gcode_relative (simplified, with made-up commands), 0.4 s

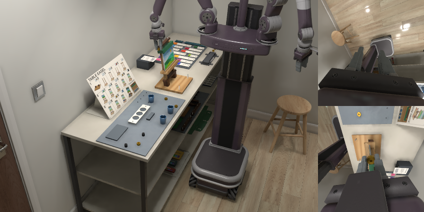R 111 -499 1142, -6 10 -99, 15 -98 -11, 21. L 191 410 1224, -25 9 -96, 84 -47 -27, 40. Base. Camera 2085 365 2112, -76 -33 -56, -40 92 0

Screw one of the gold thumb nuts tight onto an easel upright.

T1 G91 G1 X-28.0 Y-14.7 Z21.5 A1.9 B-1.0 C-4.7 S0.0
T2 G91 G1 X0.1 Y-0.1 Z0.0
